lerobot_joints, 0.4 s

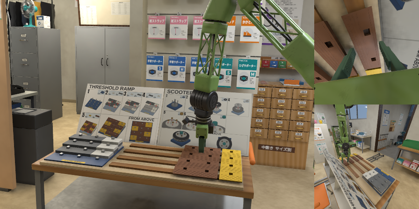R joints 19 41 133 -81 12 61, 607 -237 29, 0 -21 -98, 1 -98 21, 66. Torso joints 586. Base. Camera 491 1097 478, 23 -95 -19, -97 -24 3
{"j1.pos": 18.7, "j2.pos": 40.8, "j3.pos": 133.5, "j4.pos": -81.0, "j5.pos": 11.9, "j6.pos": 61.1, "grip.pos": 63, "t1.pos": 586.0, "forward.pos": 0.0, "left.pos": 0.0, "turn_left.pos": 0.0}

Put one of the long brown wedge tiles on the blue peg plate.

{"j1.pos": 18.7, "j2.pos": 40.8, "j3.pos": 133.5, "j4.pos": -80.9, "j5.pos": 11.7, "j6.pos": 61.1, "grip.pos": 25, "t1.pos": 586.0, "forward.pos": 0.0, "left.pos": 0.0, "turn_left.pos": 0.0}
